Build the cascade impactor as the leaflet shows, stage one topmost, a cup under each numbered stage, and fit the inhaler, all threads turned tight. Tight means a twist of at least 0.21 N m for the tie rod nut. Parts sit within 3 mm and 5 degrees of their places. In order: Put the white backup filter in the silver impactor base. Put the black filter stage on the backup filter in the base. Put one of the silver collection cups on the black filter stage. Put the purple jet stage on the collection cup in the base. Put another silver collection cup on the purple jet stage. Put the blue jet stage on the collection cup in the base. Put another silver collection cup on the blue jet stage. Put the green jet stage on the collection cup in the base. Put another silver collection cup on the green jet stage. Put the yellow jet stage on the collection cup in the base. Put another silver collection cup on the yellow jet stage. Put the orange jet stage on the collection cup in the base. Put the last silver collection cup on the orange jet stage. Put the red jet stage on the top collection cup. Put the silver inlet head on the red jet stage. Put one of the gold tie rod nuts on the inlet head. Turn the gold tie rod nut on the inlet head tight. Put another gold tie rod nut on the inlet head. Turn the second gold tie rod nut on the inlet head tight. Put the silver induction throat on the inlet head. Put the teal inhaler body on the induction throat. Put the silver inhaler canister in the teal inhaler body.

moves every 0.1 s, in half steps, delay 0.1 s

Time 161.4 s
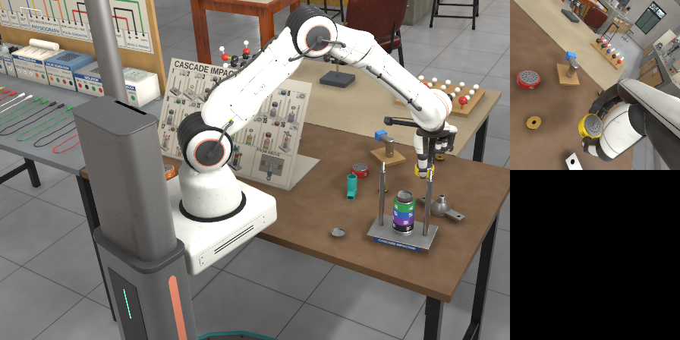C531 R607743643502600501528499596048t521531676i534602678m509601678r485560580l469560572e522615592

R458452415498472504500
R458454415498472504500
R458454415498472504500
R458458415498472504500
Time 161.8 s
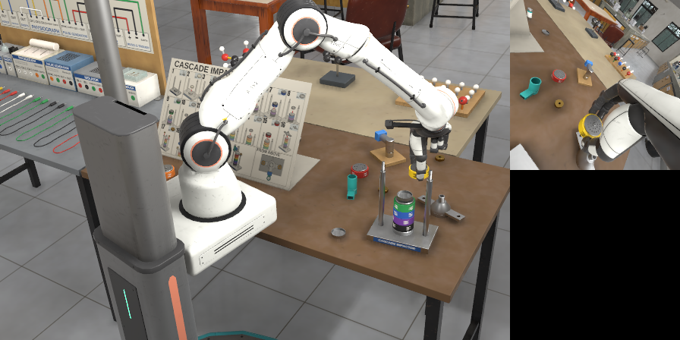C531 R598733625502600501508499600048t521531676i534602678m509601678r485560580l469560572e516608584

R458458413498472504500
R456464411498470506500
R456472411498468506500
R463490421498468504500
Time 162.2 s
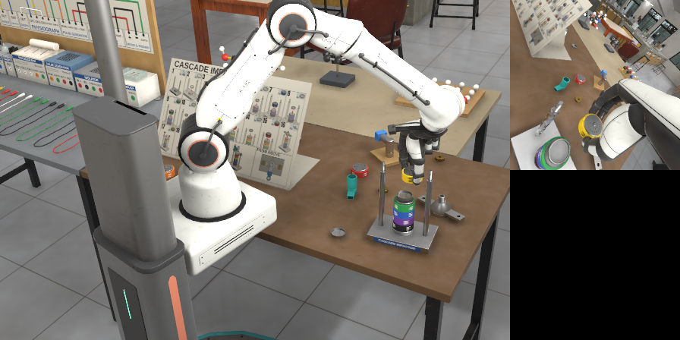C531 R590726609502600501489499599048t521531676i534602678m509601678r485560580l469560572e511604577

R468506434498470504500
R481522461498482504500
R489530479496490504500
R494520494
